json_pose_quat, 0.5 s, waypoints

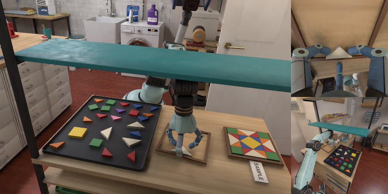R 476 -431 24, 10 -1 -99, 99 -10 10, 48, tips 0 -32 132, 28 16 133, -27 16 132. Base. Camera 776 -973 547, -59 66 -47, 73 69 4
{"arm": {"position": [0.476, -0.431, 0.024], "rotation": [0.037, 0.742, 0.668, 0.037], "gripper": 0.048, "thumb": [0.000, -0.032, 0.132], "index": [0.028, 0.016, 0.133], "middle": [-0.027, 0.016, 0.132]}, "base": [0.000, 0.000, 0.000]}

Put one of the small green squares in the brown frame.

{"arm": {"position": [0.446, -0.435, 0.039], "rotation": [0.032, 0.777, 0.627, 0.039], "index": [0.029, 0.015, 0.133]}}
